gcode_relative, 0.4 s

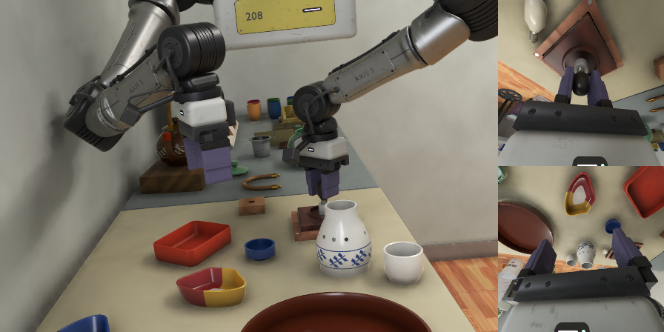R 514 -154 210, 1 2 -100, -94 -35 -1, 94. L 265 38 77, 0 0 -100, -75 -66 0, 26. Base. Camera 1337 -61 424, -97 -4 -26, -1 99 -10

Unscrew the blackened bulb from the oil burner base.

T2 G91 G1 X0.0 Y0.0 Z0.0 A0.0 B-0.1 C31.7 S22.5
